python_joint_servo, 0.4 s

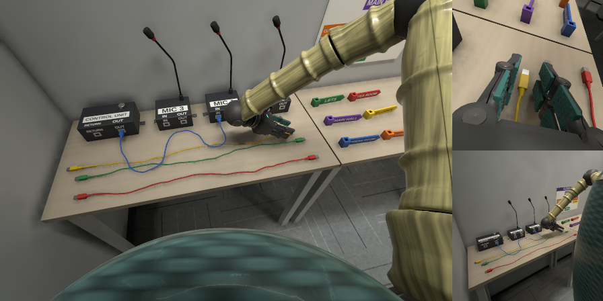R joints 112 19 40 111 80 100 165, 685 -239 38, 16 -84 -51, -98 -19 0, 30. Torso joints 542. Base. Camera 125 -2 633, 61 -1 -79, -1 -100 0
arm.servo_j([1.953, 0.327, 0.692, 1.929, 1.388, 1.750, 2.872])
arm.gripper.move(0.030)
torso.move(0.542)
base.move(0.000, 0.000, 0.000)

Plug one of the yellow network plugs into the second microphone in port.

arm.servo_j([1.941, 0.328, 0.685, 1.920, 1.380, 1.743, 2.877])
